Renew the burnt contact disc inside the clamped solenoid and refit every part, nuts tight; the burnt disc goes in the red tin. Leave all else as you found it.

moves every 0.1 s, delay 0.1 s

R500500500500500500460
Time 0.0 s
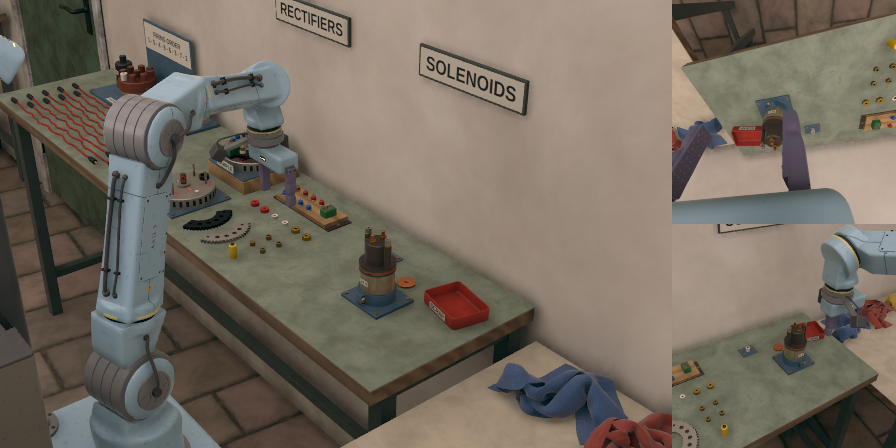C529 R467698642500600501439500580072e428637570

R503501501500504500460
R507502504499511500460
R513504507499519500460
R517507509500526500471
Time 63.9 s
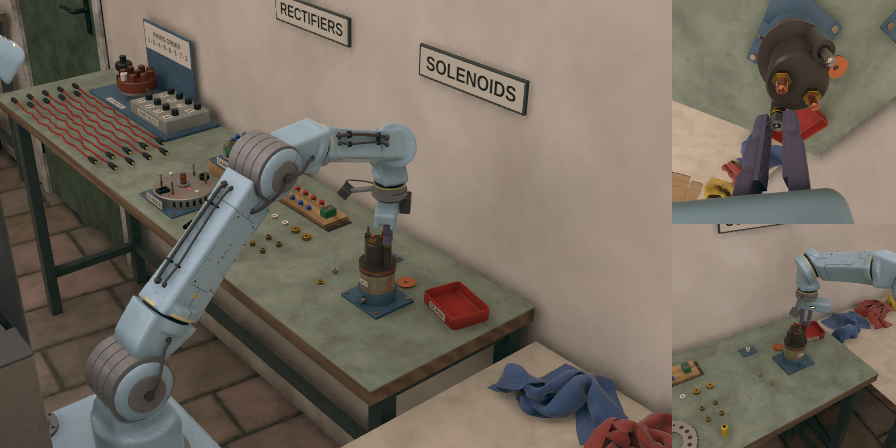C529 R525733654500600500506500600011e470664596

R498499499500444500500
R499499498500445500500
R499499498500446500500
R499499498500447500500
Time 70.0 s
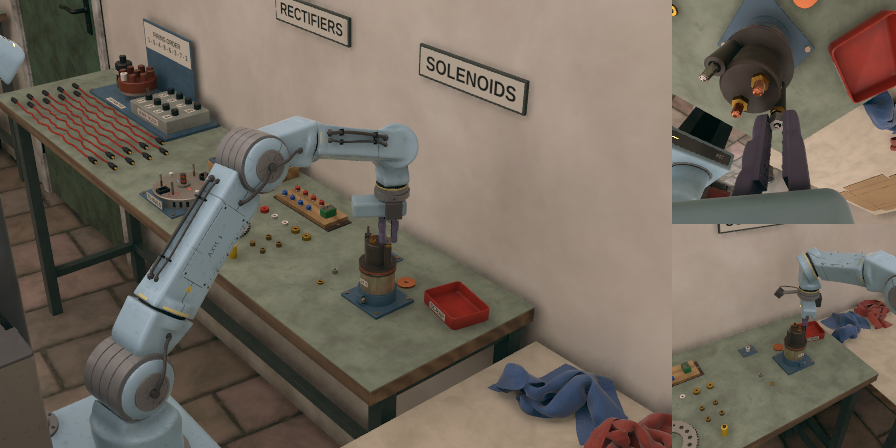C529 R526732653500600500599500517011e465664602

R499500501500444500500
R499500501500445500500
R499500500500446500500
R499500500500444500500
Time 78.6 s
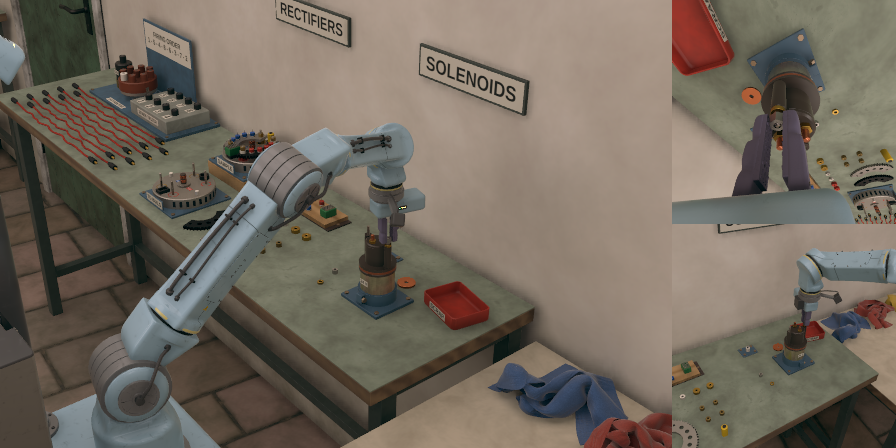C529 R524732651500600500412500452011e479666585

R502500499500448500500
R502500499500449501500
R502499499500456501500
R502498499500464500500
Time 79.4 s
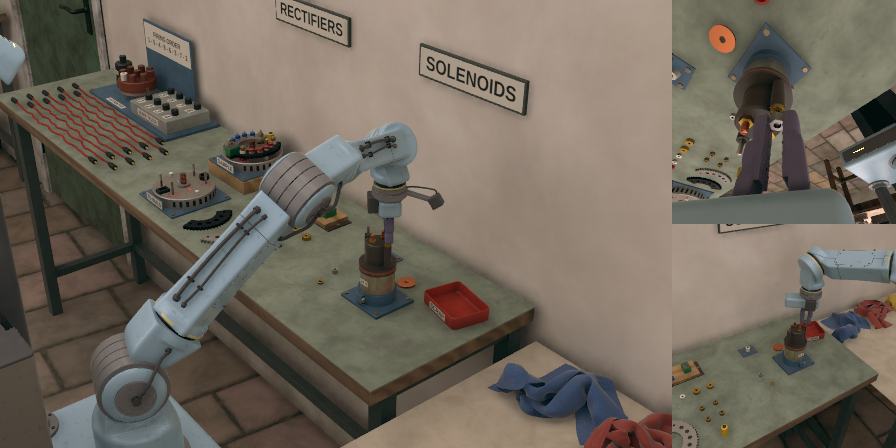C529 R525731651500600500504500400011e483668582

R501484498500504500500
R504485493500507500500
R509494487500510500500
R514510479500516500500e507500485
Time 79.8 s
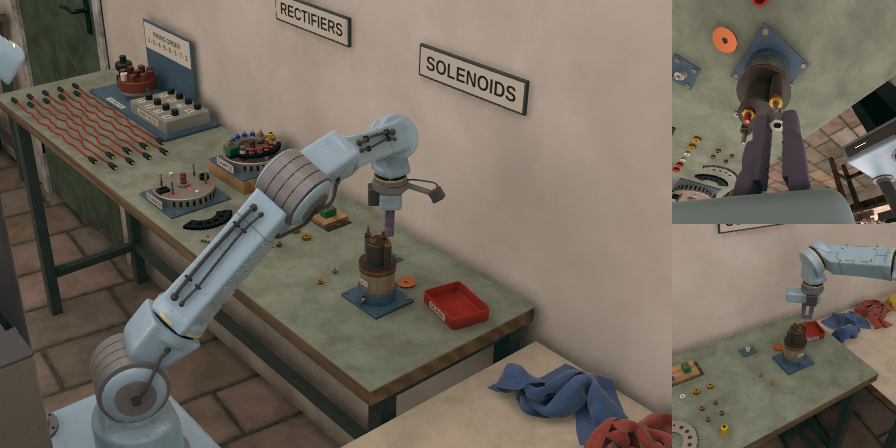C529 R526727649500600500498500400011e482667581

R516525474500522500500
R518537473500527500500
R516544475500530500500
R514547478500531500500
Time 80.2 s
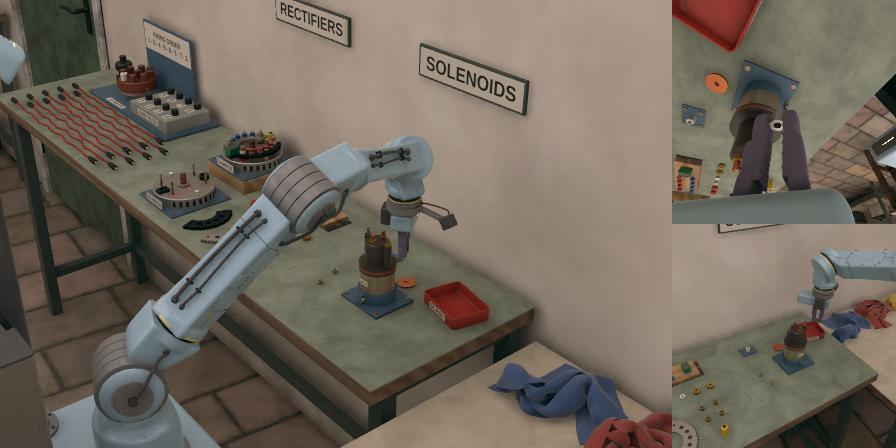C529 R532736639500600500467500405011e485668575

R512548481500531499500
R510548485500529499500
R507545489500525500500
R504537494500518500500
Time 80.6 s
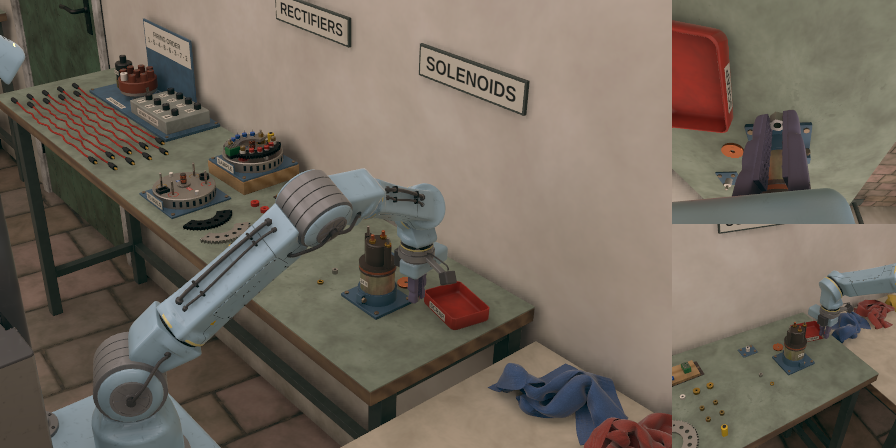C529 R538757631500600500429500430011e491673573

R501527498500511499500
R500517500500506499500
R500511500
R500505500
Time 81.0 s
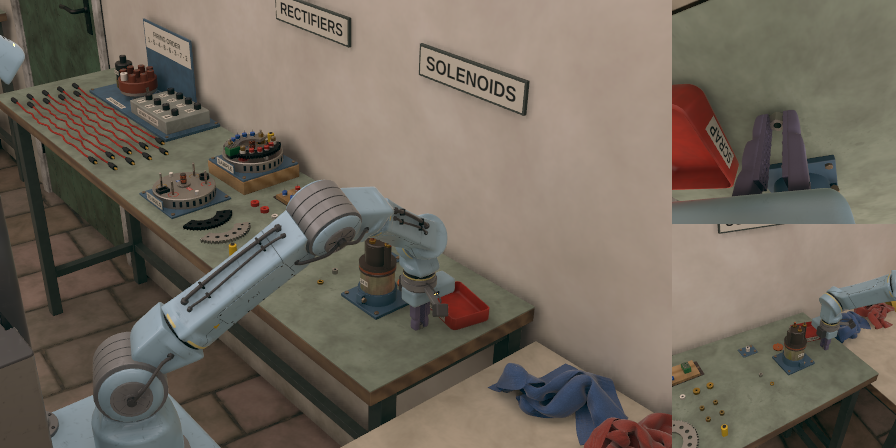C529 R539769629500600500417500445011e494677575

hold
hold
R500500500
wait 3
R500500500500500500511
hold
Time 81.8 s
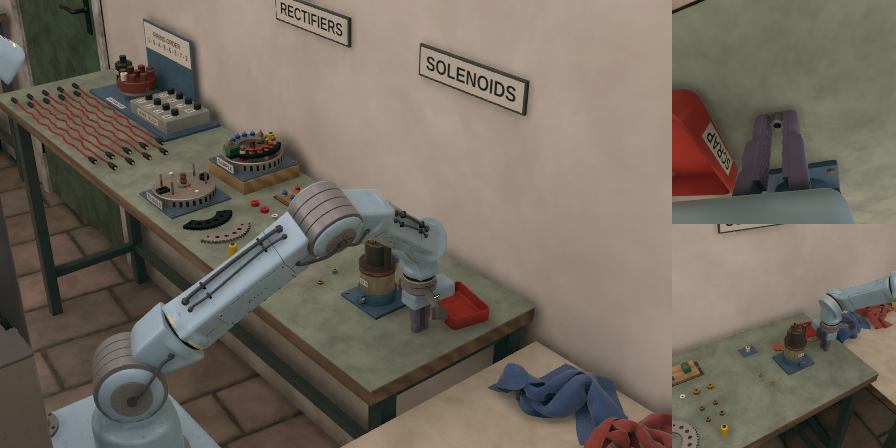C529 R539770629500600500417500445011e494678575

hold
hold
R499496500
R498487500
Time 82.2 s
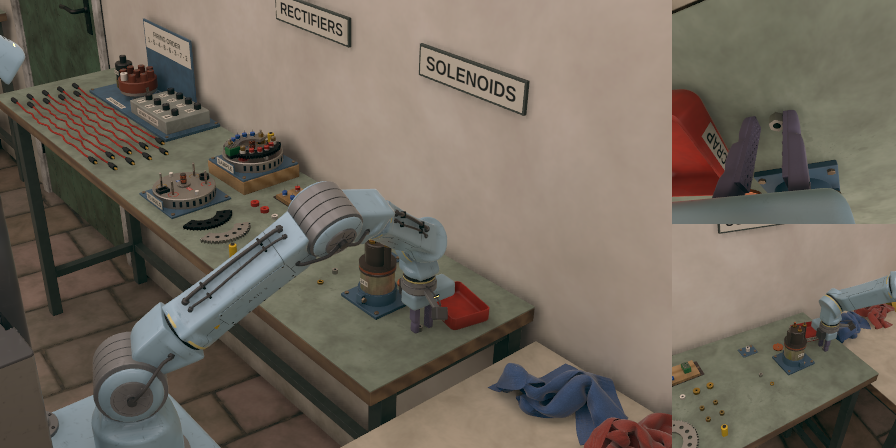C529 R539770629500600500417500445022e494678575

R495476502
R492464509500499500500
R488457516
R485454522
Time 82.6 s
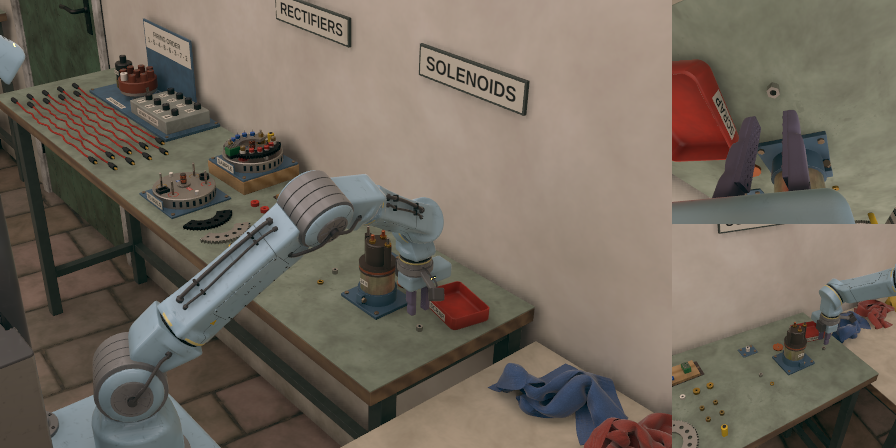C529 R536758632500600500417500444022e490673574

R483457524500499500500
R481459527
R481464527
R483472525
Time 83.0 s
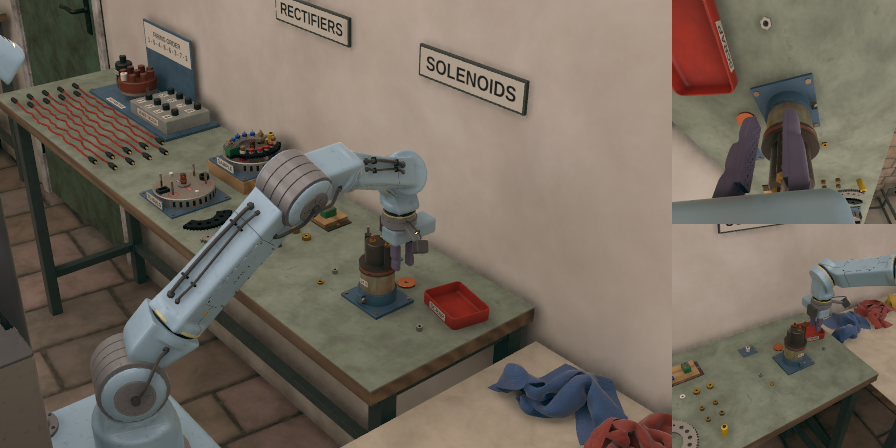C529 R528739643501600500418501443022e482666579

R486481520
R491492513
R495501508
R500506504
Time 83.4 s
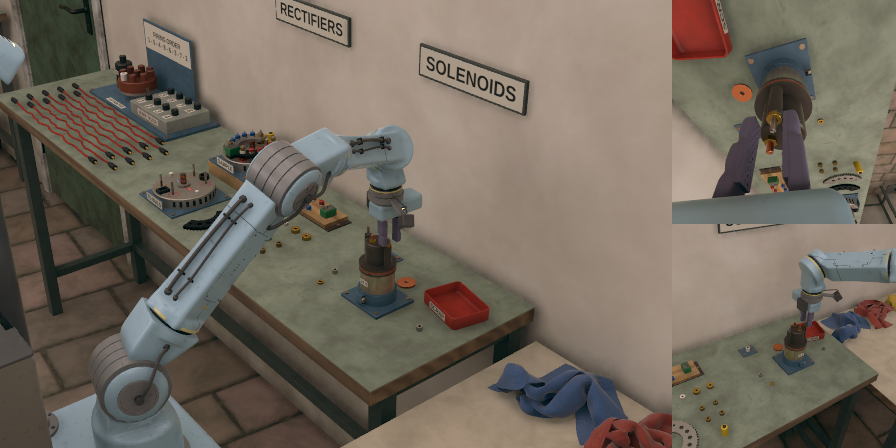C529 R523733650500600500418500443022e478664584

R501506502500499500500
hold
hold
hold
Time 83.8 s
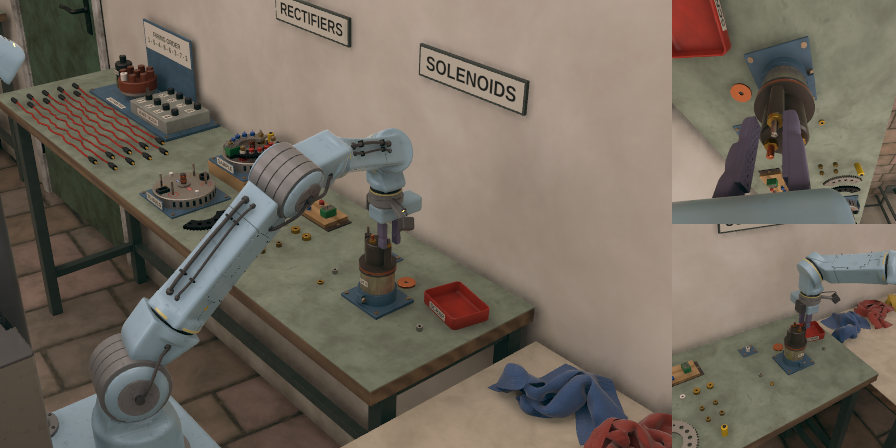C529 R523735651500600500418500443022e479665585

R501500500
R501500500500500500487
hold
hold
hold
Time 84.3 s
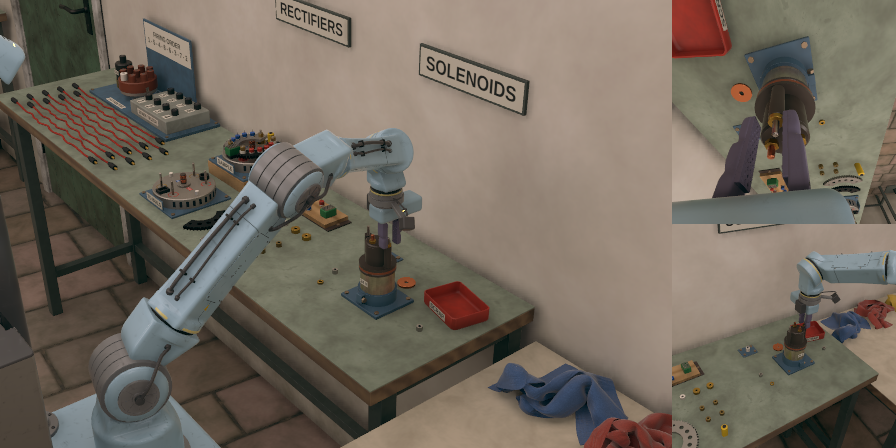C529 R524735651500600500418500443022e479665585

hold
R500500500500500500494
hold
hold
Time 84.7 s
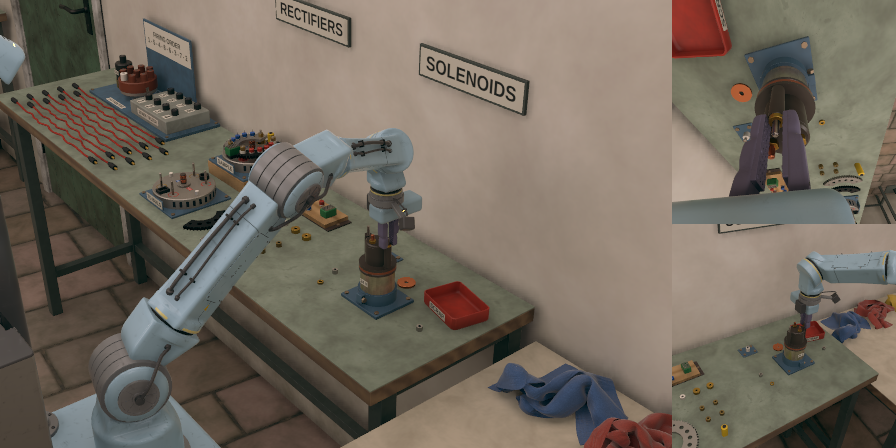C529 R524735651500600500418500443013e479665585

R501500500500500500504
hold
R500500500
hold
R500497500
R500489500
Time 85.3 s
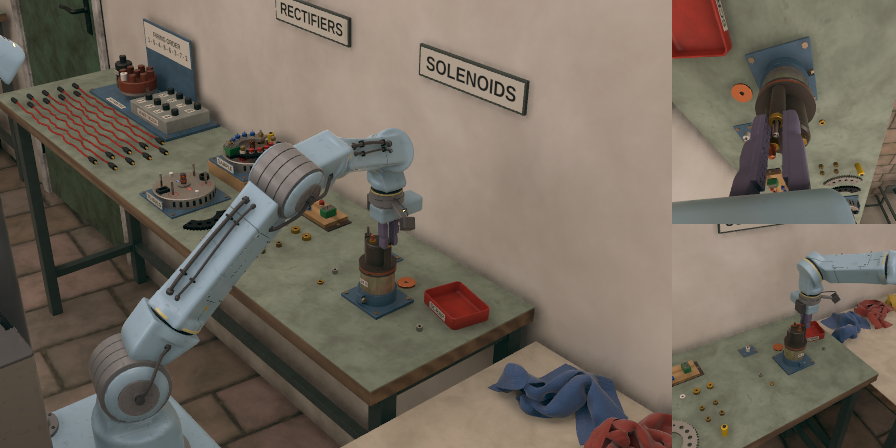C529 R524735651500600500418500443013e479666585

R500480500500503500500
R500472500500509500500
R500472497500514500500
R500481491500515500500
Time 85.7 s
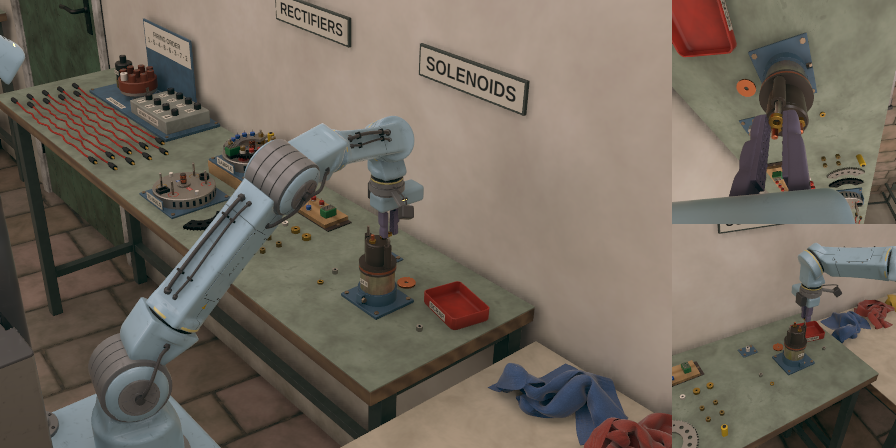C529 R524727651500600500415500448013e477664585

R502494485500516500500
R503513481500521500500e501495487
R503527479500527500500
R503535480500530500500
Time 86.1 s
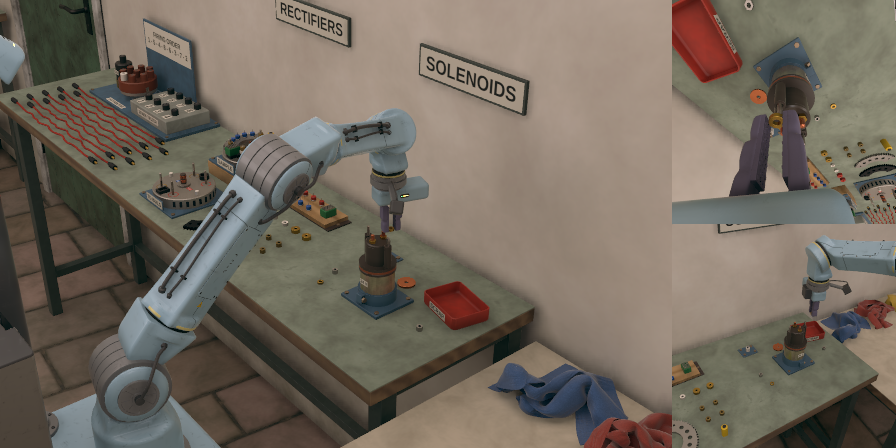C529 R524724645500600500404500472013e475660582

R502538481500533500500
R503540482500534500500
R503541483500535500500
R503542484500535500500
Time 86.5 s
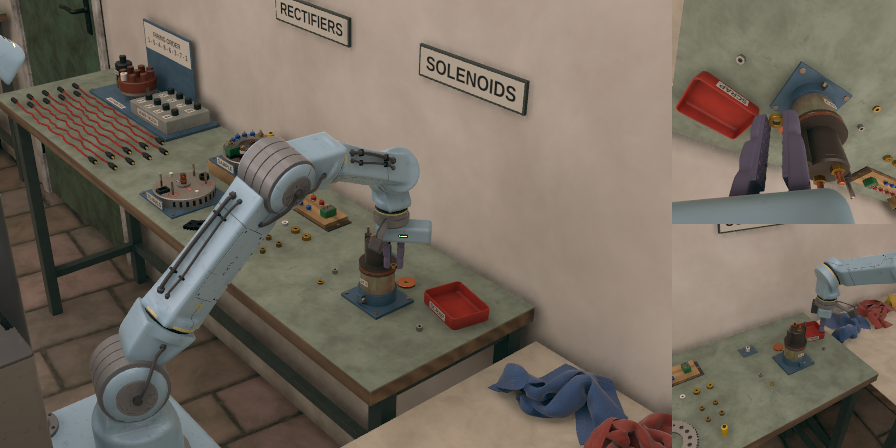C529 R525740637500600500402500520013e476660579

R503541484500533500500
R503542484500532500500
R503540486500529500500
R502532489500521499500
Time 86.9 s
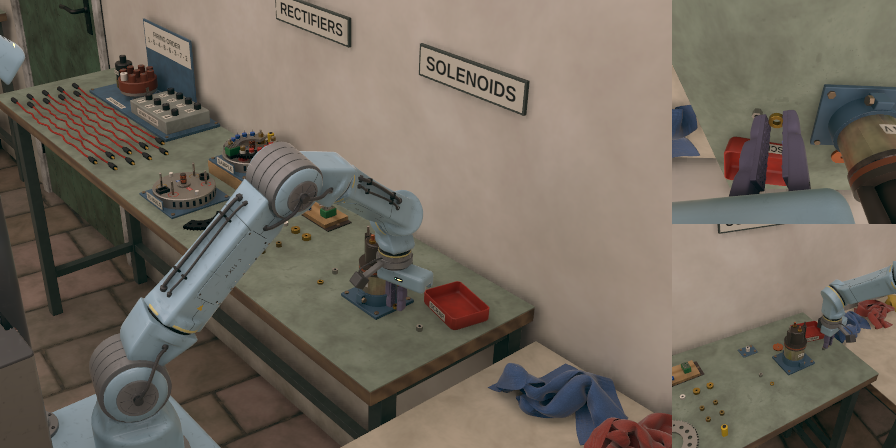C529 R527759630500600500425499566013e479664581

R501523493500513499500
R501515497500506500500
R501509499
R500504500
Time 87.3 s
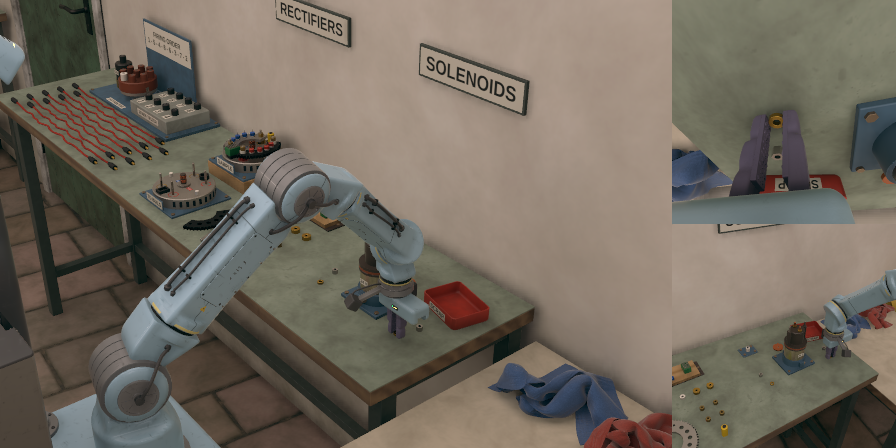C529 R527770626500600500441500581013e482667583

hold
hold
R500500500500500500500
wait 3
R500500500500500500540
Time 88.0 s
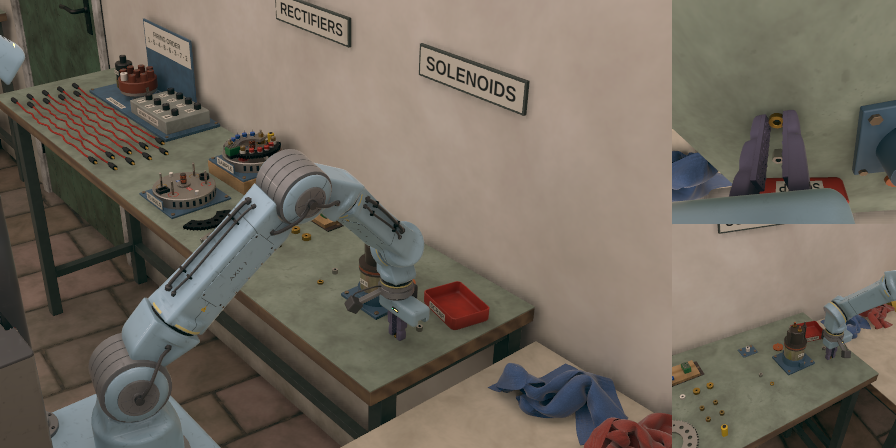C529 R528771626500600500441500581013e482667583

R500500500500500500540
R500500500500500500540
R500500500500500500536
hold
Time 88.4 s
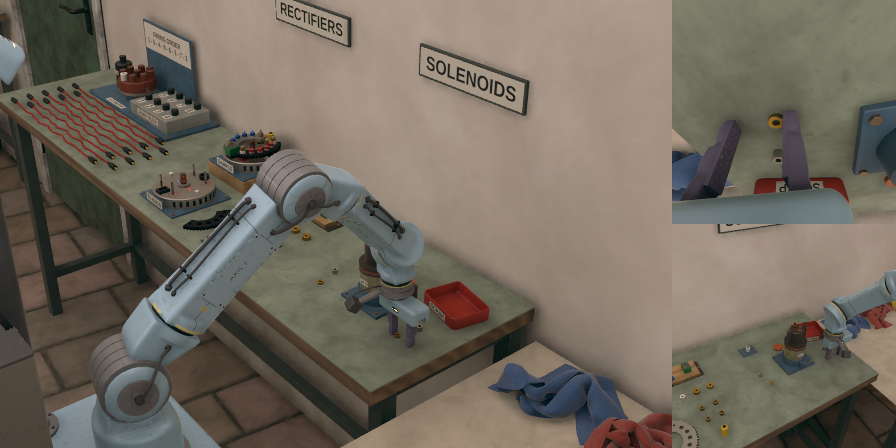C529 R528771626500600500441500581048e482667583

hold
R500498501500501500500
R499489502500504500500
R498477504500509500500
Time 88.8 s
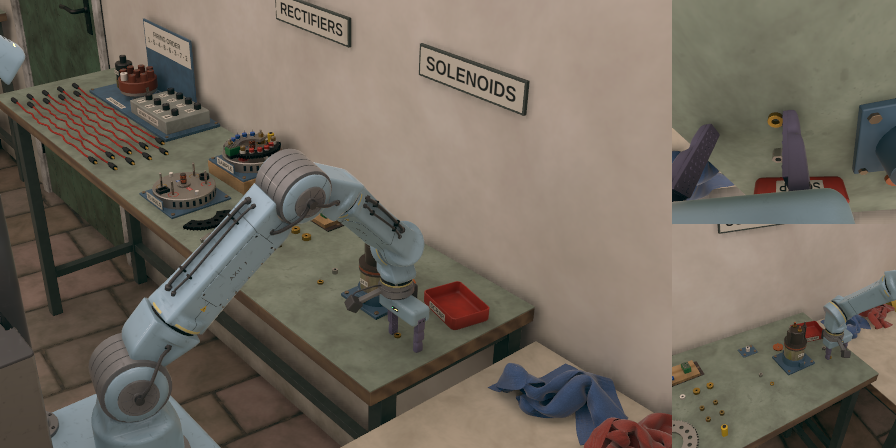C529 R528770627500600500442500582064e482667583

R498463506500518500500
R500453508499526500500
R501449511499530500500
R501450515500532500500
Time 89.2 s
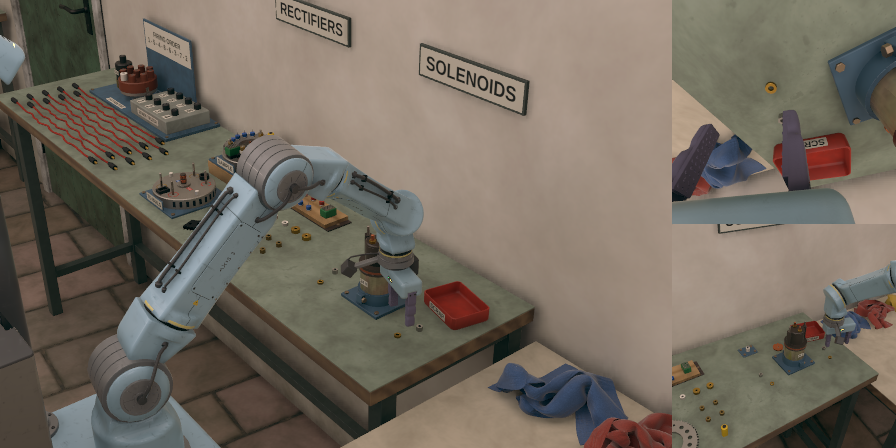C529 R527753629501600500470500595064e475661584

R501451519500533500500
R501454523500533500500
R500459530500533500500
R499466536500533500500
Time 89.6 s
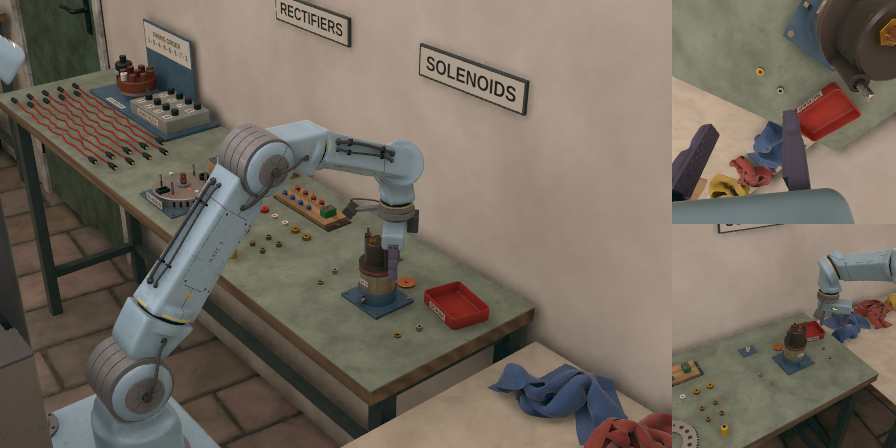C529 R528732638500600500519500598064e467658588

R498480541500532500500
R497495543500531500500
R498513540500528500500
R499526533500525500500
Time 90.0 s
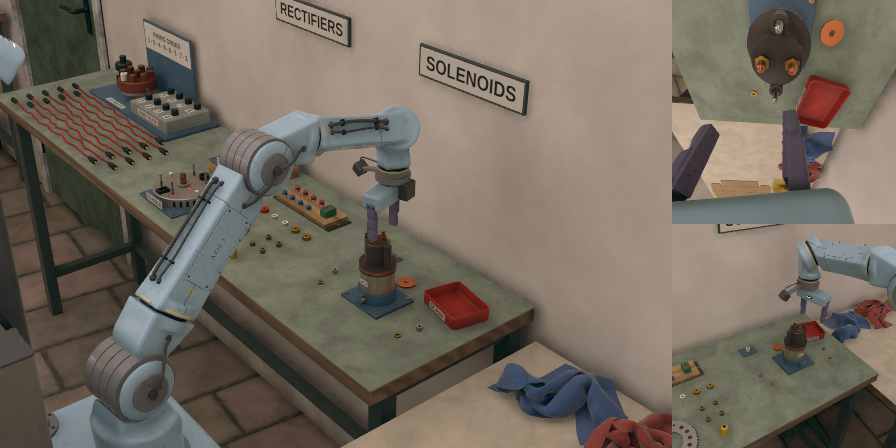C529 R526725656500600500562500578064e466664600

R500533519500518500500
R501533507501511499500
R501527501501505499500
R499518500500502500500
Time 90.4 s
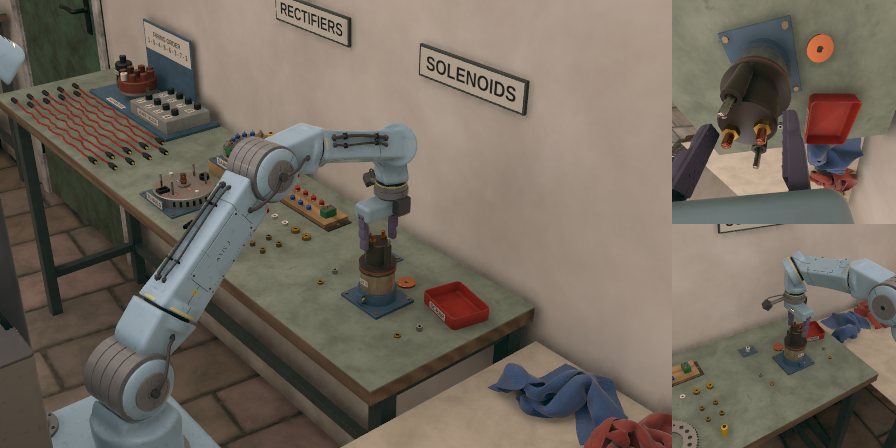C529 R527738663500600500579500561064e468672608

R497509498
R496505497
R498502498
hold
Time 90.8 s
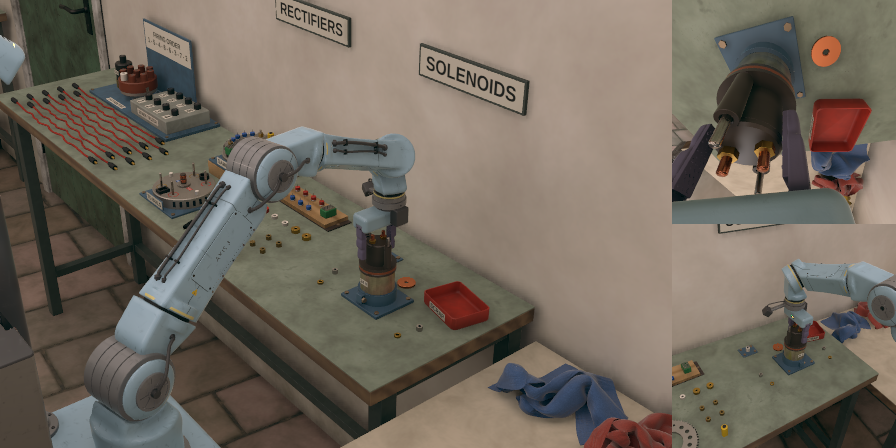C529 R525742662500600500580500560064e467672609

hold
R500499500500500500481
hold
hold
R500500499
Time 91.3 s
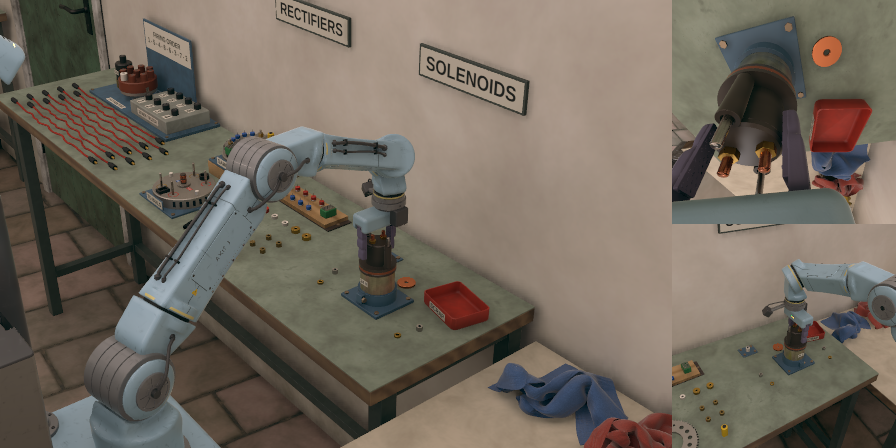C529 R525742663500600500580500560056e467671609

hold
hold
hold
R500500500500499500490
hold
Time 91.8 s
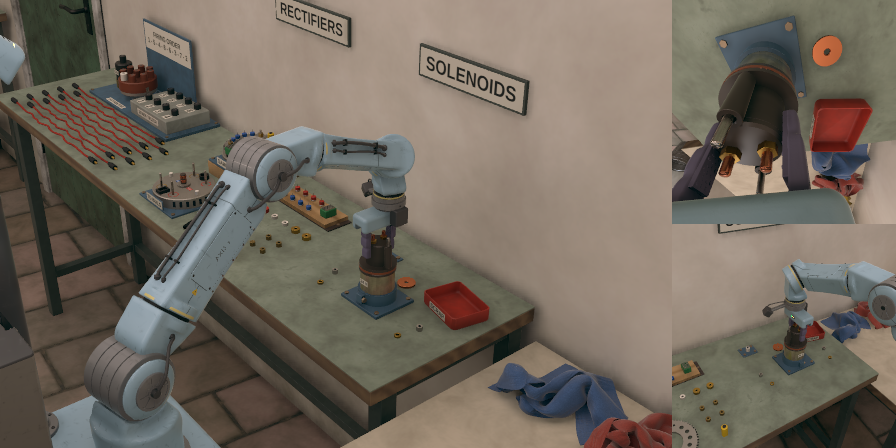C529 R525742662500600500580500560051e467671608

R500500500500500500500
hold
hold
hold
R500492500
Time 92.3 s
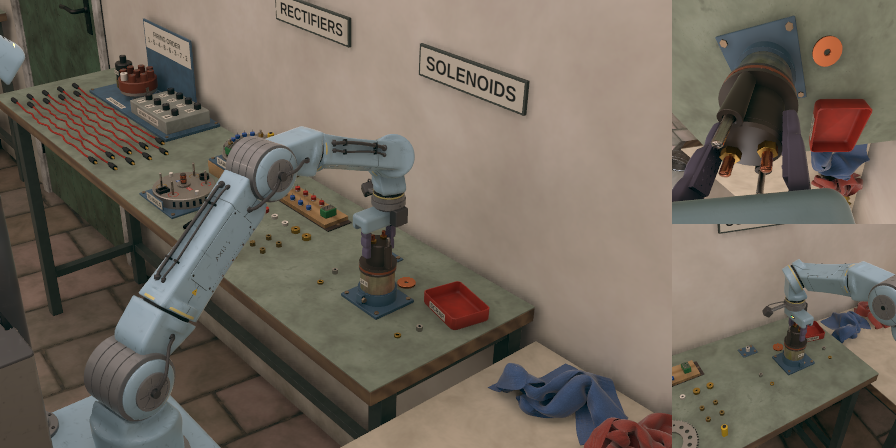C529 R525742662500600500579500561050e467671608

R500483500e501496495
R500478500
R500478500
R500479500
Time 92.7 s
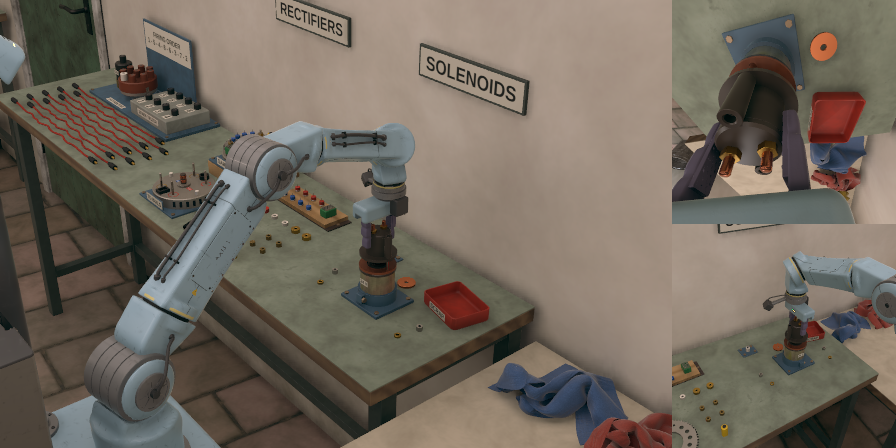C529 R525735662500600500580500561050e467670607

R500478500
R500476500
R500475500
R498470500
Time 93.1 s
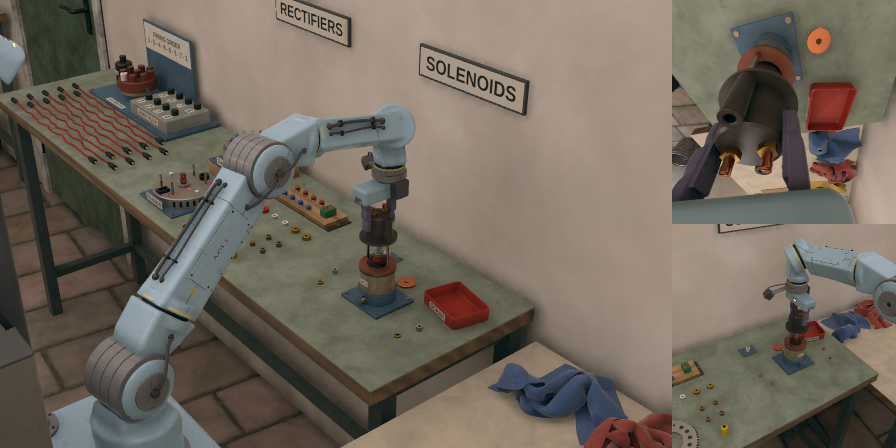C529 R525725662500600500579500561050e466669606

R494468500
R487475499
R480488497
R472507496
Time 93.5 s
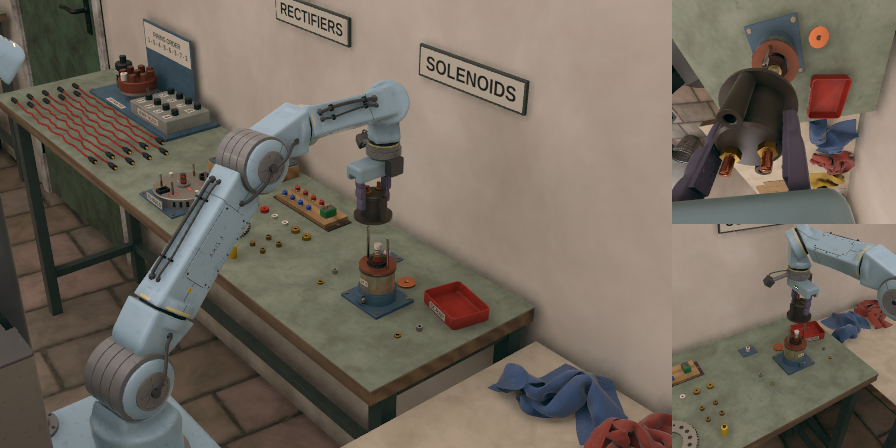C529 R521714662500600500579500561050e464666605

R467522496
R464533497
R467538496
R469542496
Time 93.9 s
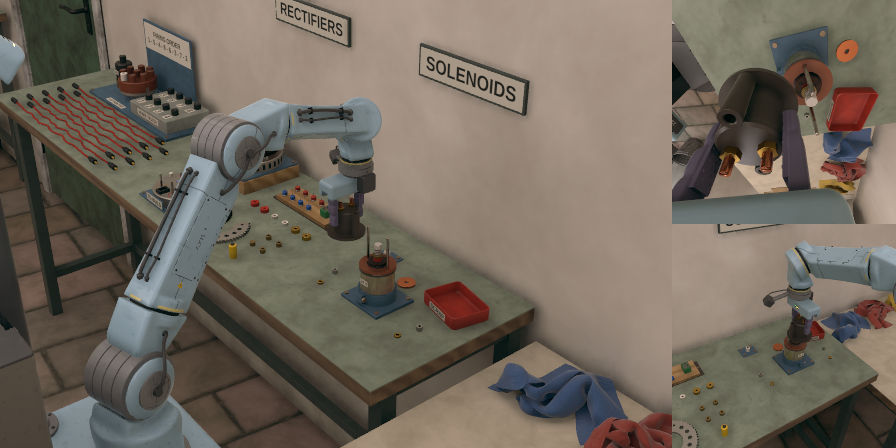C529 R507725661500600500579500561050e454658601

R471543496
R472545497
R475545497
R479545497
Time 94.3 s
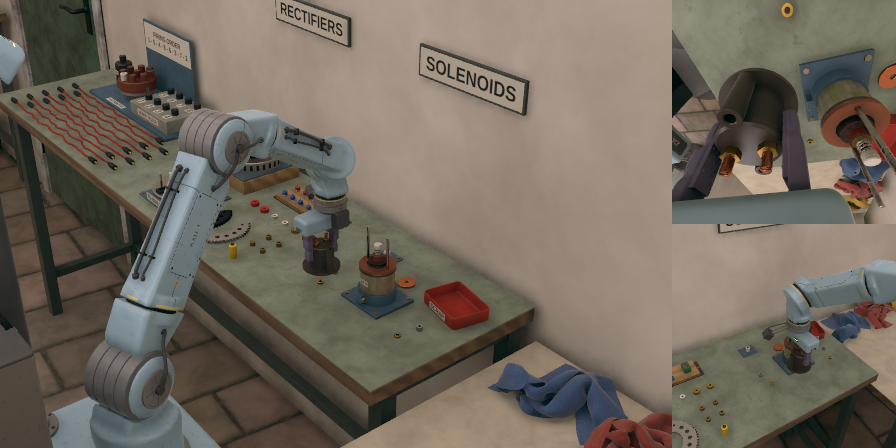C529 R495744659500600500580500561050e449656602

R483542498
R489534499
R495524500
R498515499
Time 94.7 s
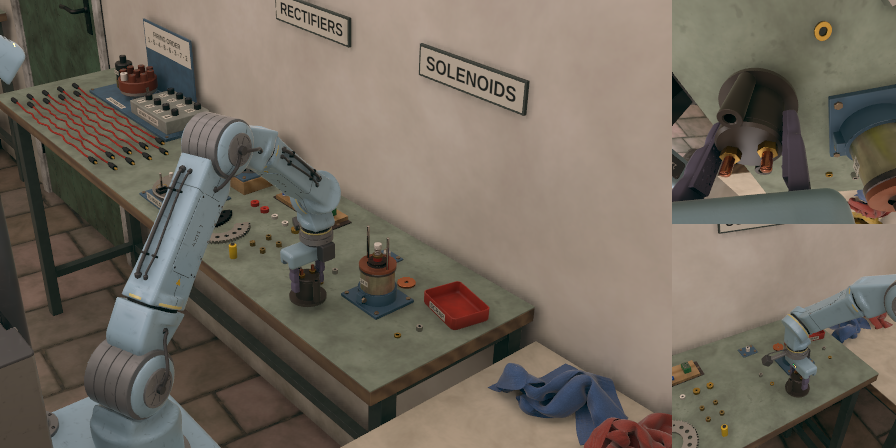C529 R489761659500600500580500561050e449659607

R499510500
hold
R500501500
hold
hold
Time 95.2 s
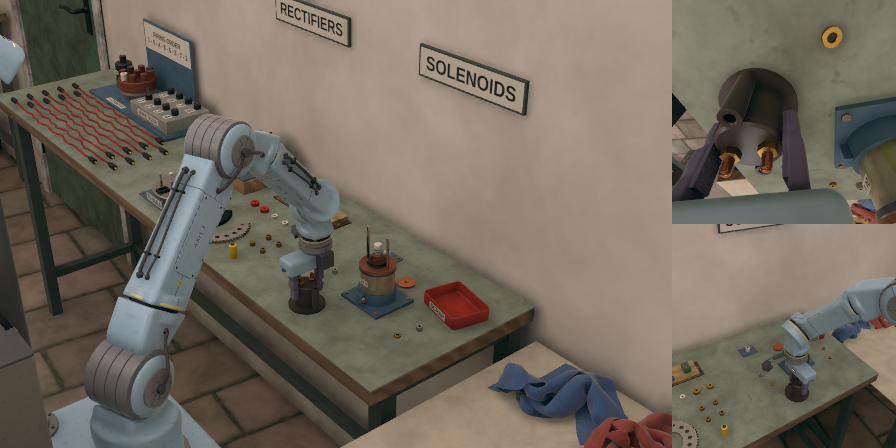C529 R488764659500600500580500561050e450661609

R500501500500500500511
hold
hold
hold
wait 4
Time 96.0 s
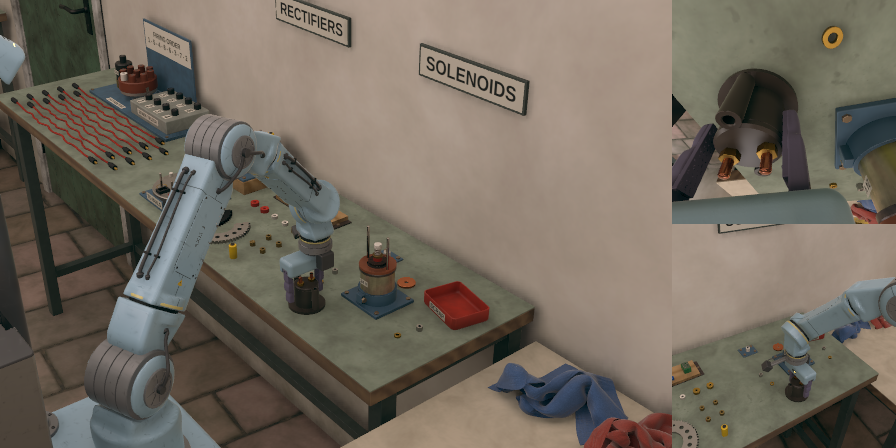C529 R488765659500600500580500561062e450661609

R501494501
R503484502
R506474502e500492489
R509467501
